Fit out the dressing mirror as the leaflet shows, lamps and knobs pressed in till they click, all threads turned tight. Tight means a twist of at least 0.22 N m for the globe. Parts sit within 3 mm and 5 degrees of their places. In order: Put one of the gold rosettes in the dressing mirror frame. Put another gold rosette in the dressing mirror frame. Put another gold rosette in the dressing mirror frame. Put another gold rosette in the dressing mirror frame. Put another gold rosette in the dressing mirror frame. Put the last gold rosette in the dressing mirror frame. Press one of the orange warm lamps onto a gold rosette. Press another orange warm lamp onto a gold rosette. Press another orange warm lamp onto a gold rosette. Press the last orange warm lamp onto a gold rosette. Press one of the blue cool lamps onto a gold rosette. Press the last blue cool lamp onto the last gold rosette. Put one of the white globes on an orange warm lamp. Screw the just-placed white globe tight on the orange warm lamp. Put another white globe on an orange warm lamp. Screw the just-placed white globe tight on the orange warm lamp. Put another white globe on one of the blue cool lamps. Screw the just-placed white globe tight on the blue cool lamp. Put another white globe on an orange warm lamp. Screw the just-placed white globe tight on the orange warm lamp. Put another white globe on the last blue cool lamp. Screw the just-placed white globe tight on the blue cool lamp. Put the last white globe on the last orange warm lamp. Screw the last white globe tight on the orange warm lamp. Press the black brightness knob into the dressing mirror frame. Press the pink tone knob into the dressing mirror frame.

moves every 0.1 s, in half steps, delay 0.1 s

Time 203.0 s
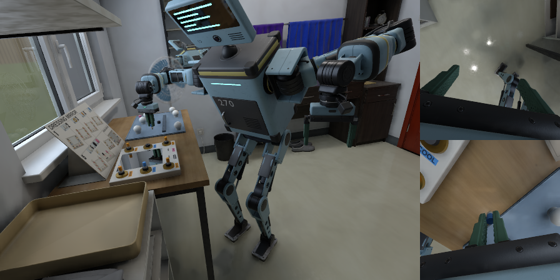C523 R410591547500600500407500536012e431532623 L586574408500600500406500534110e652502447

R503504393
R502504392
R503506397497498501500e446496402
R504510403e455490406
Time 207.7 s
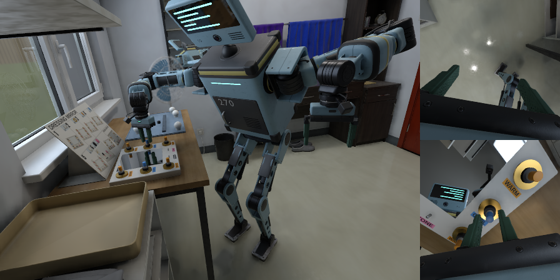C523 R412598510500600500406500535030e408533585 L586574408500600500406500534110e652501446

R500482500
R494472508
R485474529
R475482553500498500500
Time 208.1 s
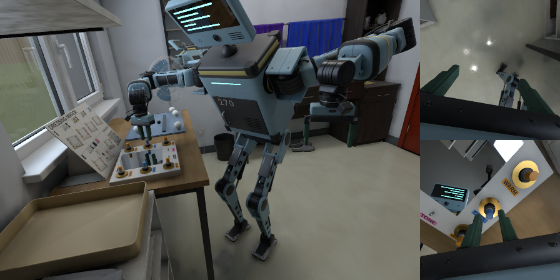C523 R411594510500600500406500535030e408532586 L586574408500600500406500534110e652501446

R464488577500496500500
R456490591500494500533
R453494599502494501500
R452498601502494501500
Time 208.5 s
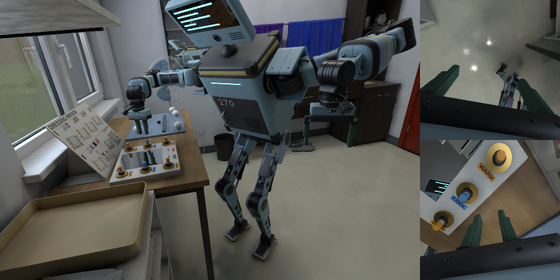C523 R404591525500600500405500532033e414531601 L586574408500600500406500534110e652501446

R452498601503494499500
R452498601501494498500
R452500601500494500500
R452502601502494501500
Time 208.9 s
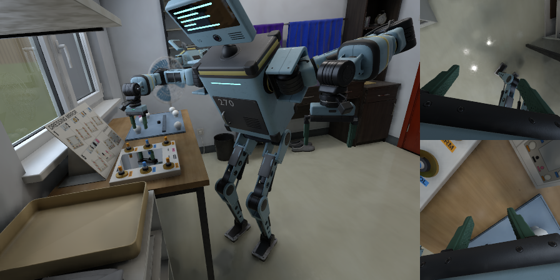C523 R394591547501600500404500528063e424531616 L586574408500600500406500534110e652501446

R453502599502494501500e539504539
R453504596500494500500e534506531
R456508596500494500500e528506527
R462514583502494501500e522502518
